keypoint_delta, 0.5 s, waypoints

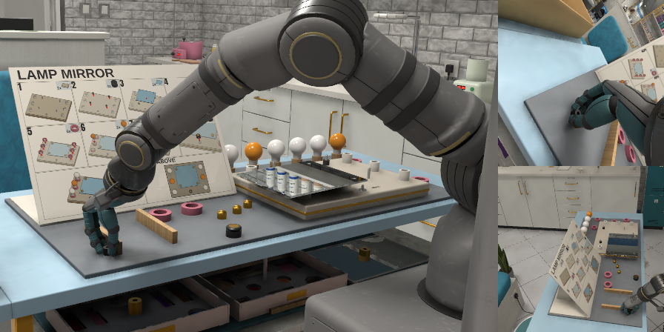R -211 372 933, 9 99 11, -77 0 64, 10, tips 13 27 105, 20 47 106, 5 51 106. Base. Camera 1234, 1 24 97, 100 -4 0

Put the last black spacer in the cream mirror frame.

R500465499493500507508500494t501511497i498494498m500495498 B500501500
